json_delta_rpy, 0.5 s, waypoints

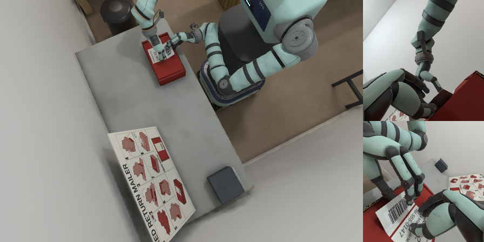R 537 -62 877, 0 1 -100, 1 100 1, 27, tips 17 20 104, 18 59 105, 4 59 105. L 482 -70 892, 88 1 -47, -47 -1 -88, 22, tips 13 -20 104, 18 -54 105, 3 -55 105. Base. Camera 660 413 1772, -8 -16 -98, -90 44 0

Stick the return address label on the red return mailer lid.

{"right": {"position": {"x": -0.8, "y": -0.7, "z": -7.5}, "rotation": {"roll": 0.4, "pitch": 0.2, "yaw": 0.0}, "grip": 0.37, "thumb": {"thumb_x": -1.9, "thumb_y": -3.0, "thumb_z": 1.1}, "index": {"index_x": 0.6, "index_y": 0.2, "index_z": 0.5}, "middle": {"middle_x": -0.1, "middle_y": 0.0, "middle_z": 0.6}}, "left": {"position": {"x": -23.7, "y": -0.1, "z": 1.1}, "rotation": {"roll": -0.1, "pitch": 0.2, "yaw": 0.0}, "grip": 0.22, "thumb": {"thumb_x": -0.9, "thumb_y": -4.4, "thumb_z": -0.2}, "index": {"index_x": 0.0, "index_y": -0.3, "index_z": 0.3}, "middle": {"middle_x": 0.0, "middle_y": -0.1, "middle_z": 0.0}}}
